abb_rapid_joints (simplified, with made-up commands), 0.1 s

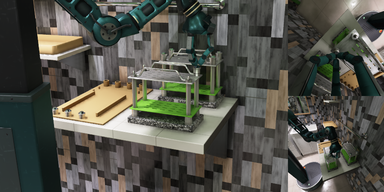R joints 57 35 87 -20 -86 -153, 332 -462 216, 0 0 -100, -1 100 0, 8, tips 0 -11 153, 11 7 153, -11 6 153. Torso joints 766. Base. Camera -945 -521 525, 93 18 -32, 18 -98 -3
MoveAbsJ [57.3,34.9,86.5,-20.1,-86.4,-153.1], v10, fine, tool0;
g_MoveTo 7.6;
Set_thumb [0.0,-10.5,152.7];
Set_index [11.5,6.6,152.9];
Set_middle [-10.8,6.2,153.0];
Set_torso [766.5];
Set_base [0.0,0.0,0.0];

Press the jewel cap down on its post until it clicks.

MoveAbsJ [57.3,34.6,86.5,-20.1,-86.1,-153.0], v20, fine, tool0;
g_MoveTo 0.0;
Set_thumb [0.0,-10.5,151.7];
Set_index [8.5,5.6,152.9];
Set_middle [-8.8,5.2,153.0];
